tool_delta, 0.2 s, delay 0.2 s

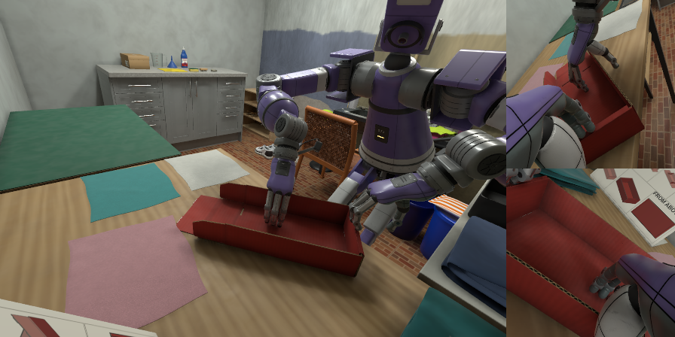R 108 387 511, 0 100 3, -24 3 -97, 85, tips 15 -3 124, 21 97 126, 4 97 125, -13 97 122. L 299 325 407, -1 100 1, 97 1 -23, 57, tips 15 -11 124, 21 -82 125, 4 -83 125, -13 -84 122. Base. Camera 406, 4 46 89, 100 -8 0

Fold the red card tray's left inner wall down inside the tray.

R500504495500500500489t500507500i500496499m500495500r500495500 L500501490498500500516t500510500i499487500m500489500r500491500
